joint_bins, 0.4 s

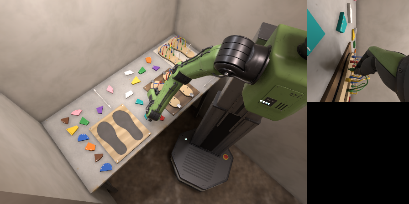R joints -24 29 62 -105 90, -60 -462 58, -83 25 -50, -37 -91 16, 0, tips 15 41 125, 17 53 126, 6 44 66, -10 42 59. Torso joints 916. Base. Camera 555 -218 1105, -45 -21 -87, -44 90 1

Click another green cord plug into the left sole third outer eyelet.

128 128 128 128 128 0 128 128 128 128 128 128 128 128 129 128 128 128 128 128 128 128
